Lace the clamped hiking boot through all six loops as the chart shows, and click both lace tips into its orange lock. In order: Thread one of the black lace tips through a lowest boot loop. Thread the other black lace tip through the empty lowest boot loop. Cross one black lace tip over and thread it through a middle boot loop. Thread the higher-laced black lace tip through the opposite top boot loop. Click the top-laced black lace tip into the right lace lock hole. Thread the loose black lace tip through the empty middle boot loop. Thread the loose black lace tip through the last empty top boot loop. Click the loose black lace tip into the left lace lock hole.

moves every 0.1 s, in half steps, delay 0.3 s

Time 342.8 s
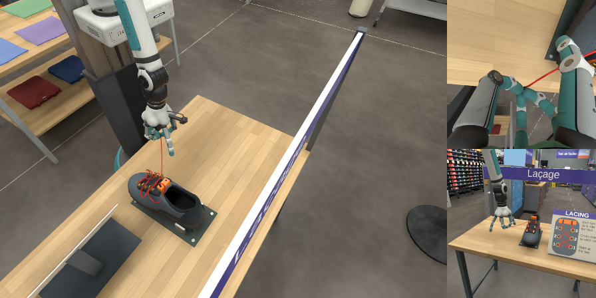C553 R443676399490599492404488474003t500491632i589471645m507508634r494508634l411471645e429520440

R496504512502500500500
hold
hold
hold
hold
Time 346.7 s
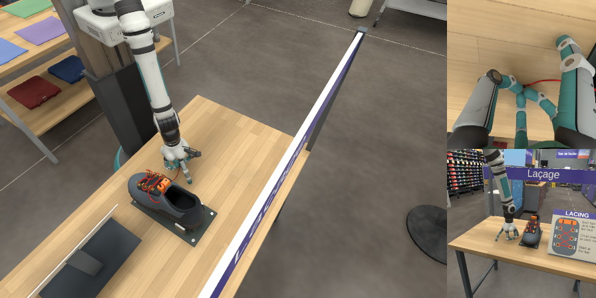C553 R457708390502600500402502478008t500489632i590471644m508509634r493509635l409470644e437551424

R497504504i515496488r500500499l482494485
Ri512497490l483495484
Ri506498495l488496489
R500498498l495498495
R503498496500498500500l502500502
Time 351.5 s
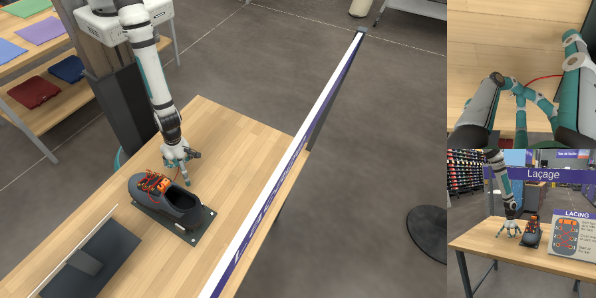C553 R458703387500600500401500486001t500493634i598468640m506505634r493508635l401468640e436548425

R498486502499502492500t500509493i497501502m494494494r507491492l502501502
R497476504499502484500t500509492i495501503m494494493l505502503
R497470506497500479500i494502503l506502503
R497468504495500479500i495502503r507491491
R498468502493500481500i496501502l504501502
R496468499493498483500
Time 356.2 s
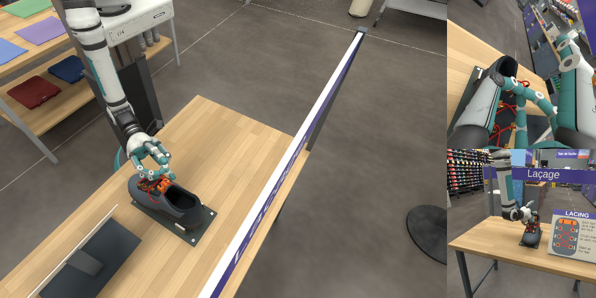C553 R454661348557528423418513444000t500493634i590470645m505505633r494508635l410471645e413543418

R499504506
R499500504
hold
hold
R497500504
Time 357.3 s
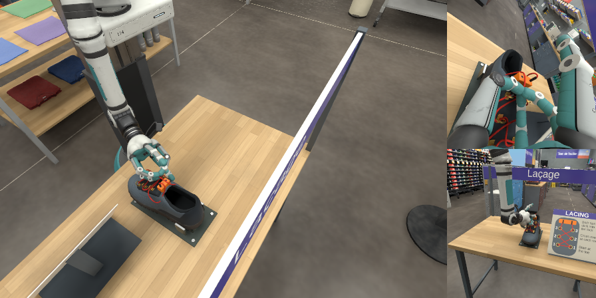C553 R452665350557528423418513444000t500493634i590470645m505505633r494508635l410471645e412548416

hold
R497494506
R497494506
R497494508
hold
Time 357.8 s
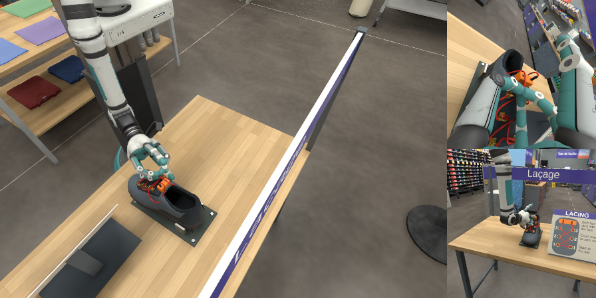C553 R452665350557528423418513444000t500493634i590470645m505504632r493508635l410471645e412548416

R497496506
R497496504
R498494502
R498492500t500508494i499501501m495495496r508490490l501500500
R500490500
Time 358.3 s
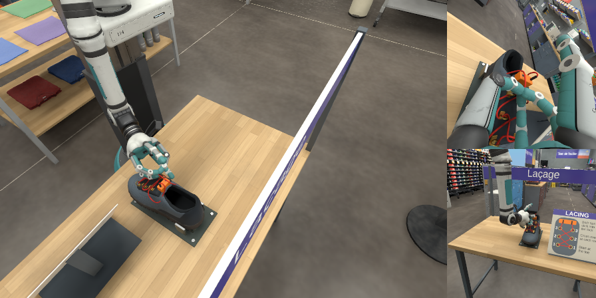C553 R452665351557527423418513444000t500493633i590470645m505504632r493509636l410471645e412547417

R500488500
hold
hold
hold
R500492500
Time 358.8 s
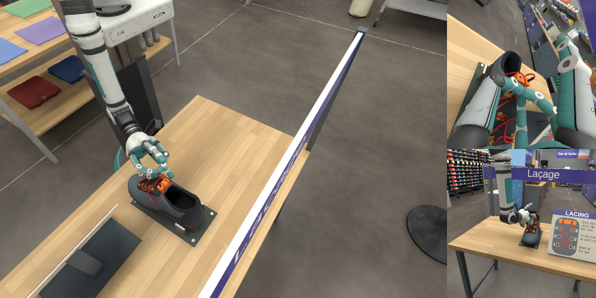C553 R452663351557527423418513444000t500494633i589471645m505504632r493509636l411471645e412546417

R500484500
R503474496500502498500
R507470493500504498500r508489489
R514476486499506496500
R520484479497508493500
R520492477497506495500
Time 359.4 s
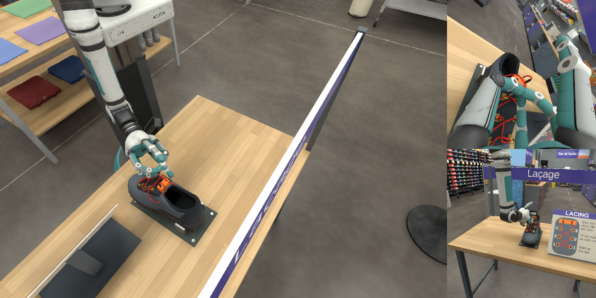C553 R452660350557527423418513444000t500494633i589471646m505504632r493509636l411471645e412543418

R518498478498504498500
R509504483
R503506492
hold
R500500502
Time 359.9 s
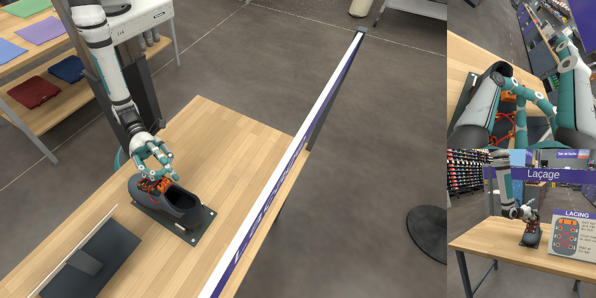C553 R457657344554524419416515448000t500494633i589471646m505504632r493509636l411471645e416543419

Rt500507495r509489488
hold
hold
R498498500
hold
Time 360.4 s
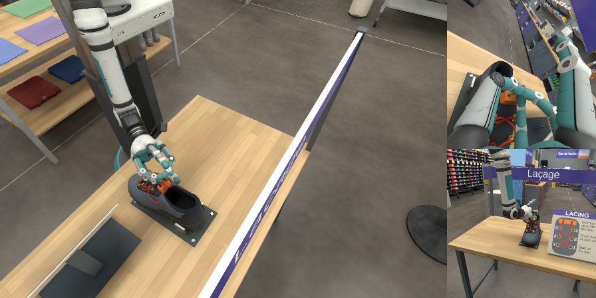C553 R457658343554524419416516449000t500494633i589471646m505504632r493509636l411471645e417544419

R498500500t500508493r507490490
hold
R498500502
R498500502
hold
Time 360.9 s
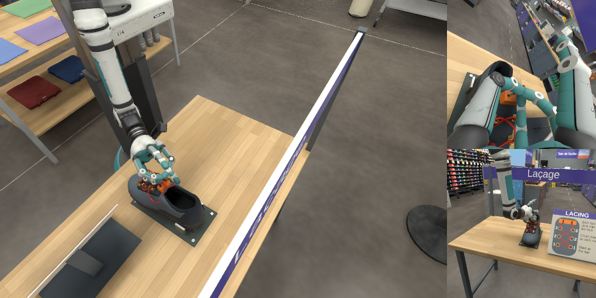C553 R457658343554524419416516449000t500494633i589471646m505504632r493509636l411470645e417544419

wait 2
R500500500
hold
R500502502
hold
R500502502
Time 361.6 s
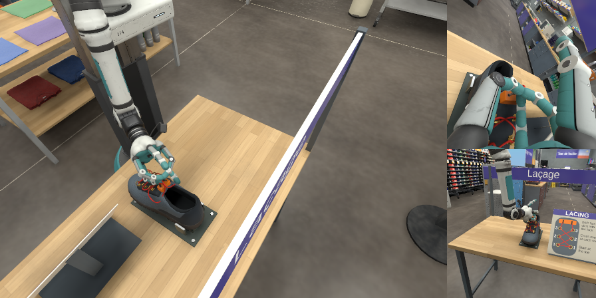C553 R457659343554524419416516449000t500494633i589471646m505504632r493508636l412470645e417545418

Rt500508494
R499500504
R499500504
hold
hold
hold
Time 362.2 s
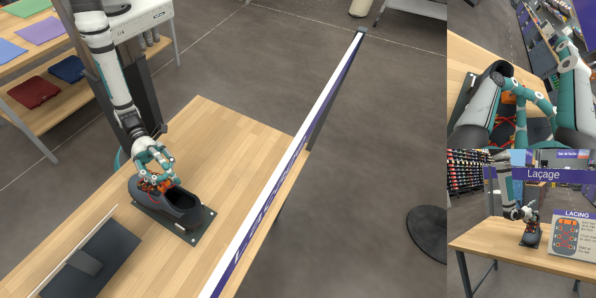C553 R457659343554524419416516449000t500494632i589471646m505504632r493508636l412470645e417546418

R500500502
R500500500
R498500500
hold
hold
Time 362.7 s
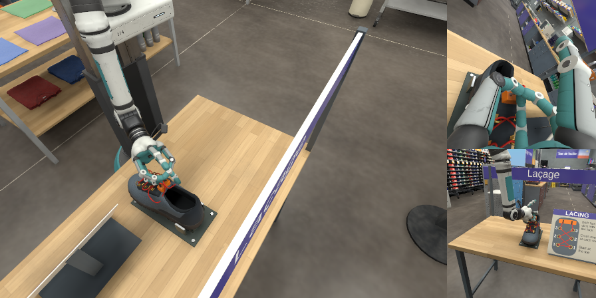C553 R457660343554524419416516449000t500494632i589471646m505504632r493508636l412470645e417546418

R498502500
hold
hold
R500500500
hold
hold
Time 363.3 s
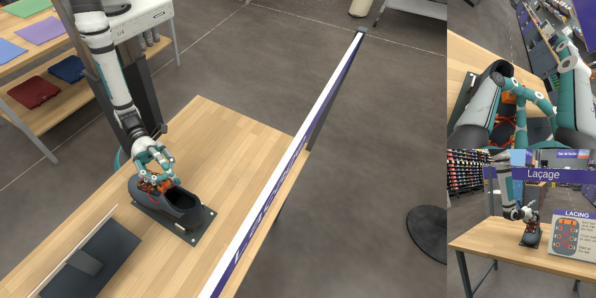C553 R457660343554524419416516449000t500494632i589471646m505504632r493508636l412470645e417546418

R500500502
hold
R499500504
R501500506
R501500506
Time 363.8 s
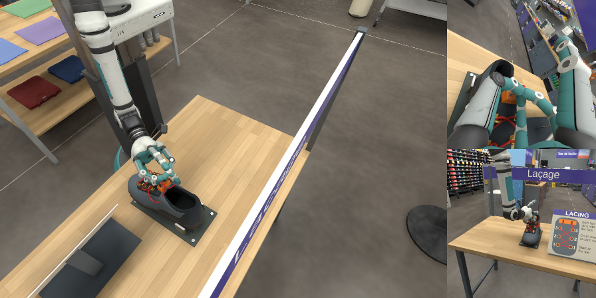C553 R457660343554524419416516449000t500494632i589471646m505504632r493509636l412470645e417546418

R501500508500500502500
Rr507492492
R499496504500498502500
R499496506501498504500
R499496506
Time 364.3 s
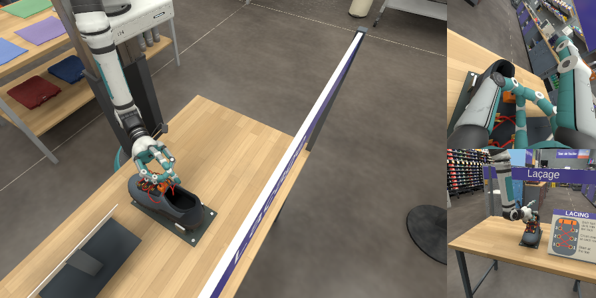C553 R457660344553525419415515449000t500495632i589471646m505504632r494506634l412471645e417546418

hold
hold
hold
Rt500502498i497501501m497499498r504497496l505502502
Rt500501499i501499499m498501499r503498497l498500500
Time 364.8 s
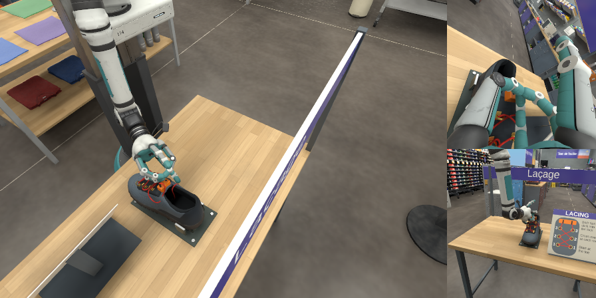C553 R458660345553526420416513448000t500495632i589471646m505504632r494506634l411471645e417544419

Rt500500499i506498497l493498497
Ri510497495l489497495
Ri509497495l491497495
Ri507498496l493498496
Ri505498497r503498497
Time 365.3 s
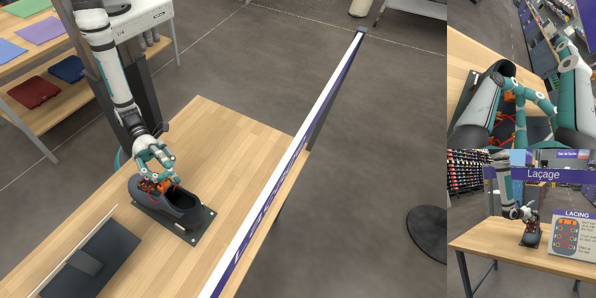C553 R458660344553526420416513448000t500494633i590471645m506505632r493506634l410471645e417544419

Rl497499498
Rm498500499
Rt500502499i502499499
Rl499500499
Ri502499498r502497497
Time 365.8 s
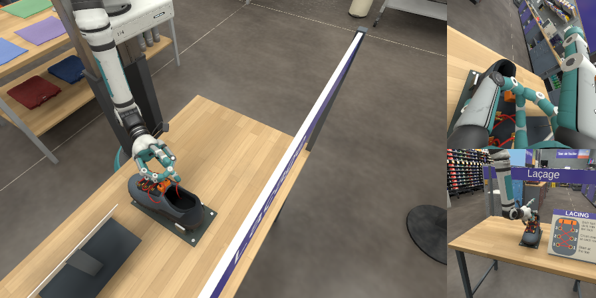C553 R458660344553526420416513448000t500493632i600468639m506505632r493506634l401468640e417544419

Ri503499497
Ri503499498
Ri499500500
Ri497501502
Ri498501501
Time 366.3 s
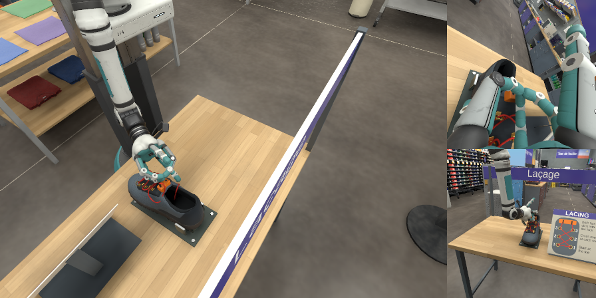C553 R458660344553526420416513448000t500494632i603466637m506506632r493506634l399467638e417544419

Ri499501501
hold
hold
hold
hold
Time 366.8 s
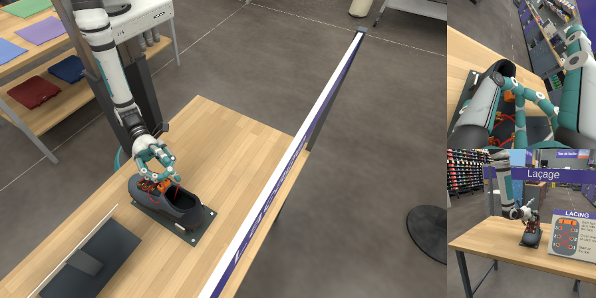C553 R458660344553526420416513448000t500494632i602467638m506506632r493506634l399467638e417544419

hold
hold
R500494510r503498498
R503490519500500502500t500499499i503499498m500502500r501500498l496499498
R505482535503496505500t500494500i508497494m502506500r498504499l492497494
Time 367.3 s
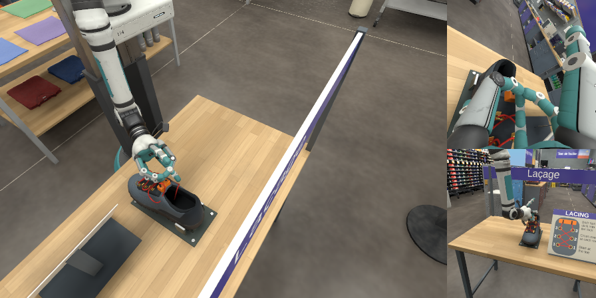C553 R458660344553526420416513448000t500494632i602467638m506506632r493506634l399467638e417544419

R506476550508492511500t500492500i510496491m504508500r497506499l490497492
R509466556516482525500t500493501i508497493m503507501l492497493
R513462557524472538500m502504501
R514464551525464546500i504499496
R516470543521458550500i503499497m500500501r500501500
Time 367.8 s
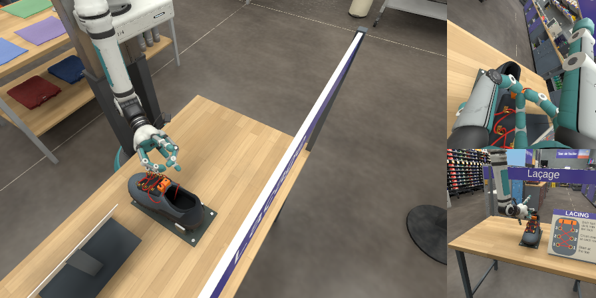C553 R459656353555534423417510445010t500488632i609464632m508511632r491509632l391465632e418538422

R516478529512456551500m500499500
R515484519505454547500i503499497
R514488512502456541500r501500500
R511492510499460534500
R509494507497464530500
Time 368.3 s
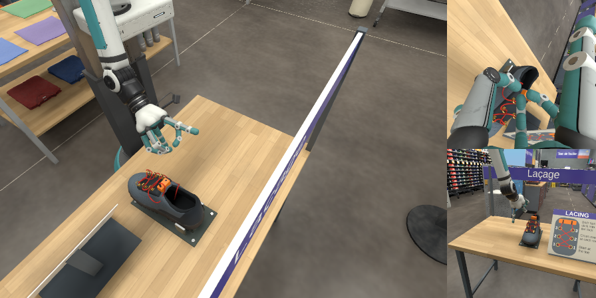C553 R463650365554568451442489420015t500485633i611464631m509513633r490512633l387463629e415516438

R509498505497464530500
R510500504496464528500
R510500504496464528500
R508502503494464527500
R508502503493464529500
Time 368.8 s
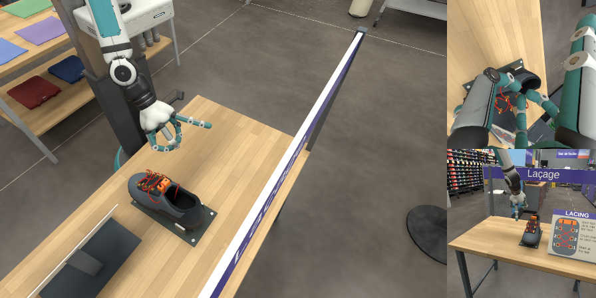C553 R466649367545583468479474406014t500485633i612464630m509513633r491512633l387463629e417513442

R507504505493464529500
R506504501491466529500
R506506501489468529500
R506506501489470531500
R506508501489472531500
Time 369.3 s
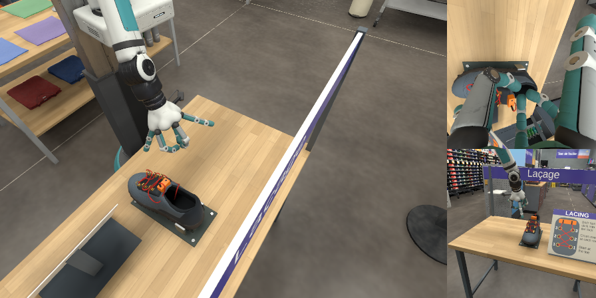C553 R469650367532591475519468407014t500485633i612464630m509513633r491512633l387463629e421514442

R504508499489472533500
R504508499487472532500
R504510499487472534500
R505514497486474536500
R505516495484474538500
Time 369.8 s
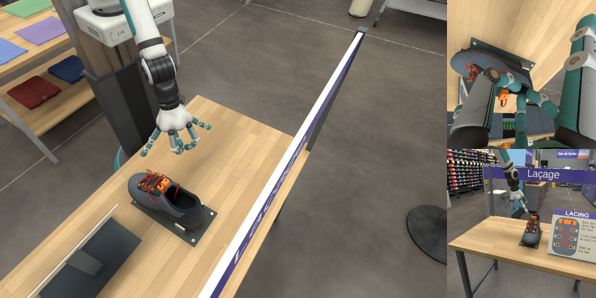C553 R470652367512595472552470420014t500485633i612464630m509513633r491512633l387463629e427516443

R505520495481474542500
R505522493477474545500
R506528489474474551500
R503534482473476555500
R499540478473478556500
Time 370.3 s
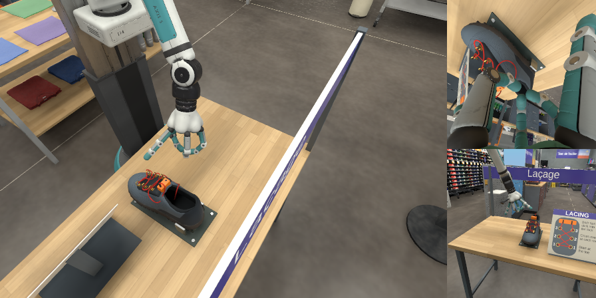C553 R471657365488590458578483440014t500485633i612464630m509513633r491512633l387463629e437522443

R496544473471482556500
R494542475474486551500
R491538478477490543500
R490526484483494534500
R491518491488496522500
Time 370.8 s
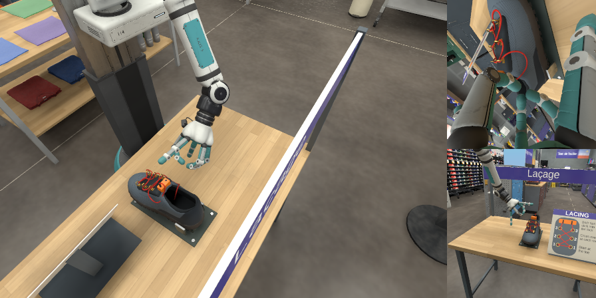C553 R471667359459563434590513458014t500485633i612464630m509513633r491512633l387463629e453541441

R495508495494496511500
R496502499497498504500
hold
hold
hold
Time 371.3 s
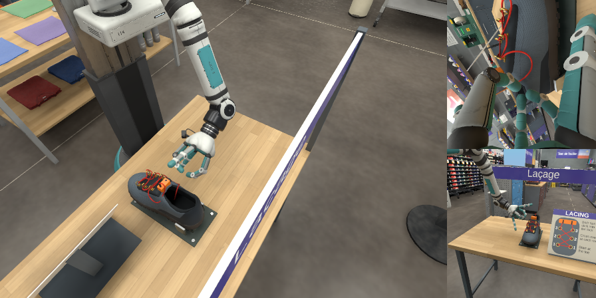C553 R470672355451545426587529460014t500485633i612464630m509513633r491512633l387463629e460558439

hold
R496500499
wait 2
R496498497
R495502495
R491504491
R488506488
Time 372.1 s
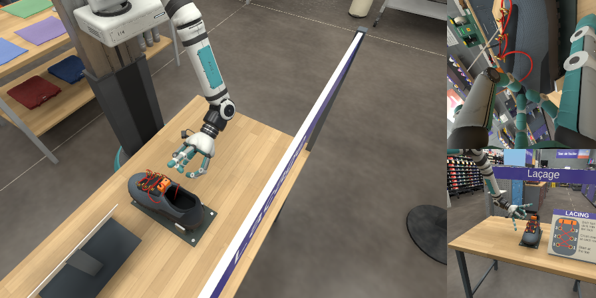C553 R470672355451545425587528460014t500485633i612464630m509513633r491512633l387463629e460558439

R486508486
R488508486
R492506489
R495502495
hold
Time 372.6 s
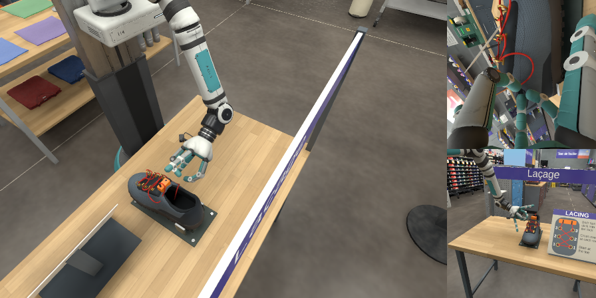C553 R468674352451545425587529460014t500485633i612464630m509513633r491512633l387463629e459560438

hold
R498498500
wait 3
R496500497
R497502493
R495504491
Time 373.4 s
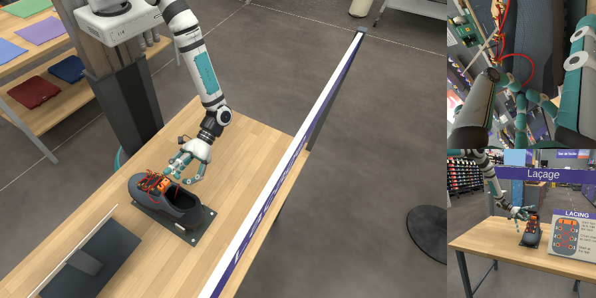C553 R467675350451545425587528460014t500485633i612464630m509513633r491512633l387463629e458561437

R493506491
R493504493
R495502493
R495500493
R493502495
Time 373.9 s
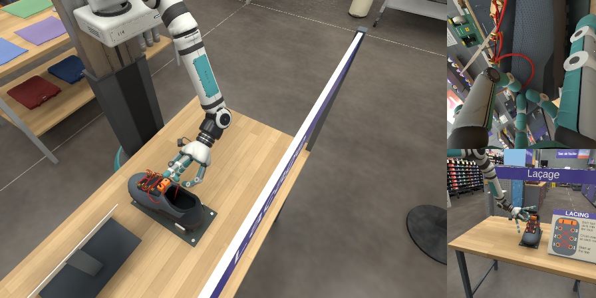C553 R467676349451545425587529460014t500485633i612464630m509513633r491512633l387463629e457563436

hold
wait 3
Rt500502500i501500499m499499500r501499500
Rt500505500m497496500r503496500
Rt500505500
Rt500505500m497496500r503496500
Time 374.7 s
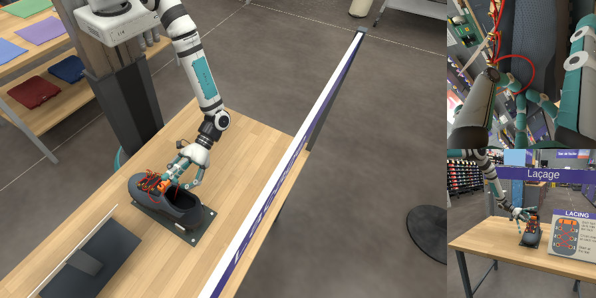C553 R466677347451545425587528460014t500485633i612464630m509513633r491512633l387463629e457564435

Rt500505500m497496500r503496500
Rt500505500m496496500r504496501
R498498500t500505500m496495501r505495502
Rt500506499m495494500r505494500
Rt500502498m494494499r506494498
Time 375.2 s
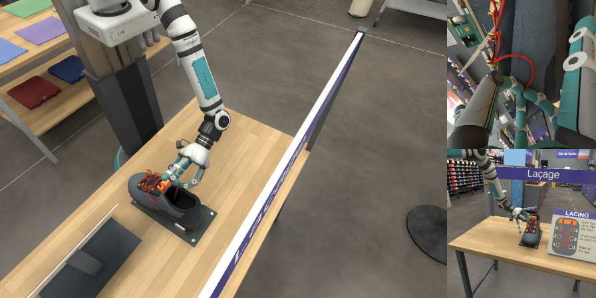C553 R466677347451545425587528460003t500492633i611464631m507508634r494507634l387463629e457564435

Rm493494497r503498498
Rt500505495m495496496r504496496
Rt500508494i499500501m494495494r506496495l503501503
Ri496501503l506502505
Ri494502505l506502506
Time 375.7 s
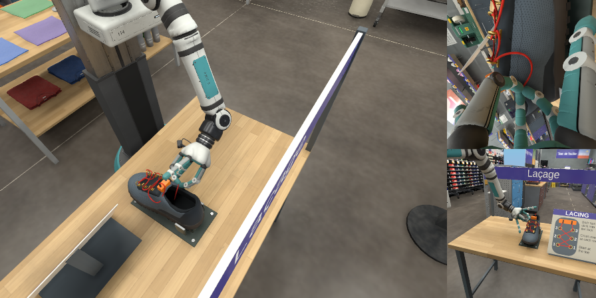C553 R467676348451545425587528460000t500492635i611464631m506505637r494504637l387463629e457564435

Ri494502505l506502505
Ri494502505l506502505
Ri495502504l506502505
Ri498501502l506502504
R496496501l503501502
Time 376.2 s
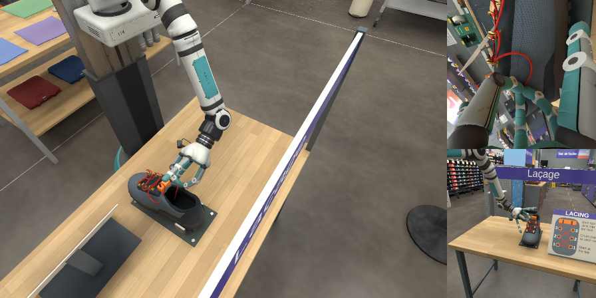C553 R466676348451545425587528460000t500492635i605466636m506505636r494504636l394465635e457564435

R499490506l501500500
R502480510l502501501
R504470511l503501502
R503472509l505502503
R501478506
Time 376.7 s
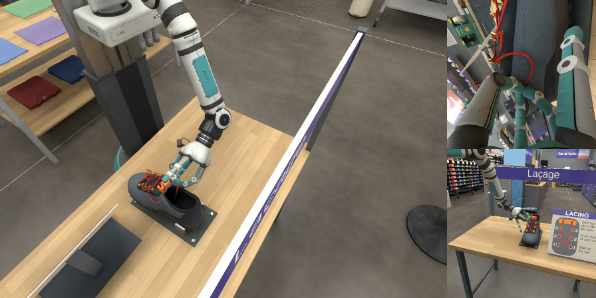C553 R466675348451545425587528460000t500493635i601467639m506505636r494505636l400467639e457563436

hold
R500496502l503501501
hold
hold
hold
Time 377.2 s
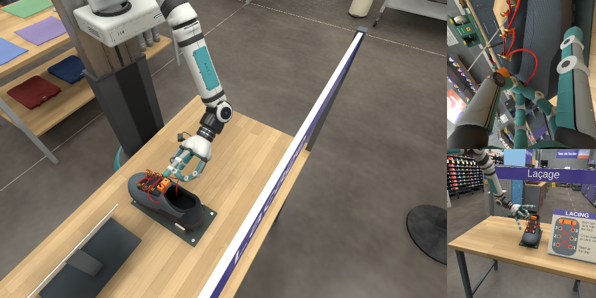C553 R468670350451545425587528460000t500493635i601467639m506505636r494505636l405469642e457558437

hold
hold
hold
hold
hold
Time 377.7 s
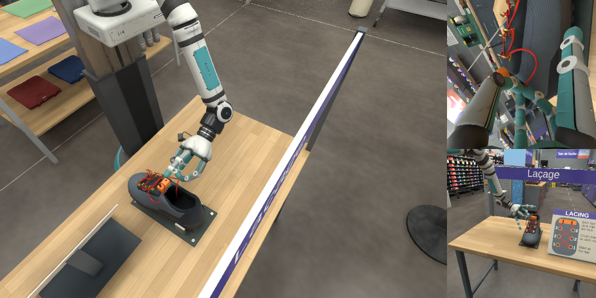C553 R468670350451545425587528460000t500493635i601467639m506505636r494505636l407470643e457558437

R497490504
R497480506
R497468508
R496460512
R498454514
R498454516
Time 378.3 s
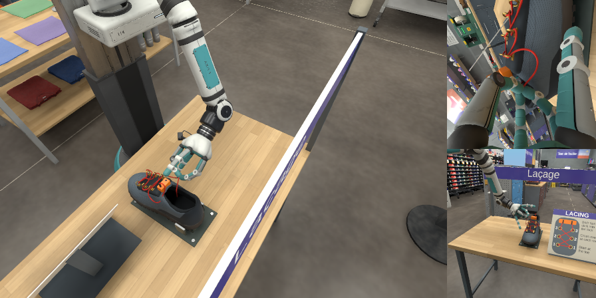C553 R468668351451545425587528460000t500493635i601467639m506505636r494505636l407470643e457556438

R497456522
R496462528
R496472536
R497482544
R497490546500502500500
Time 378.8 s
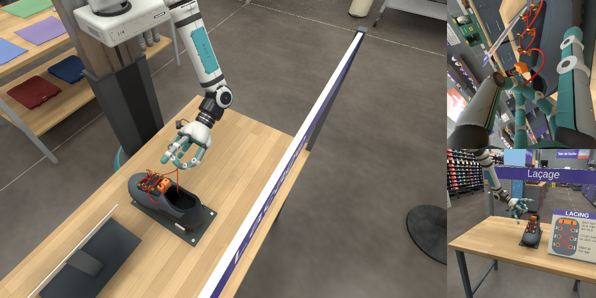C553 R468658354451545425587528460000t500493635i601468640m506505636r494505636l407470643e456545441

R495496544
R495498534
R496500524
R496500512
hold
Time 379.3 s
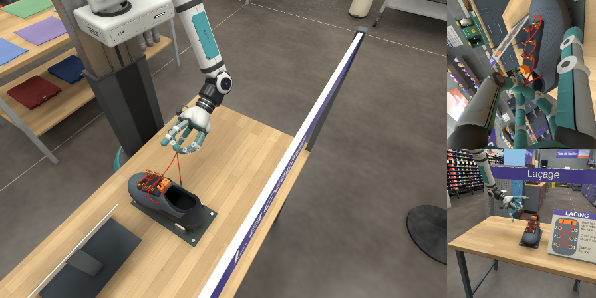C553 R467653366451545425587528460000t500493635i601468640m506505636r494505636l407470643e457538447

hold
hold
hold
hold
hold
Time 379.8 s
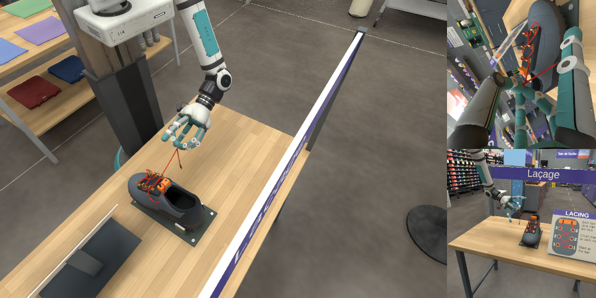C553 R467653369451545426587528459000t500493635i601468640m506505636r494505636l407470643e457537448

hold
hold
hold
hold
hold
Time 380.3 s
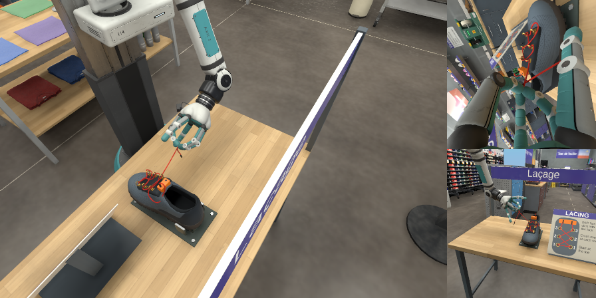C553 R467653369451545426587528459000t500493635i601468640m506505636r494505636l407470643e457537448

hold
hold
hold
hold
hold
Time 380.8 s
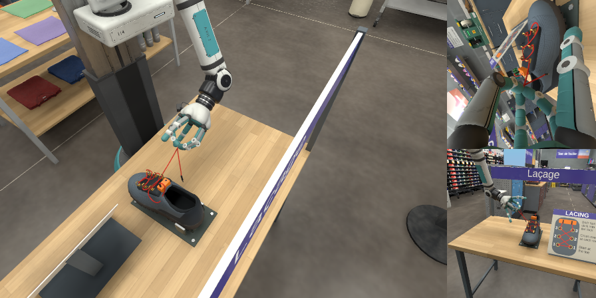C553 R467653369451545426587528459000t500493635i601468640m506505636r494505636l407470643e457537448

hold
hold
hold
hold
hold
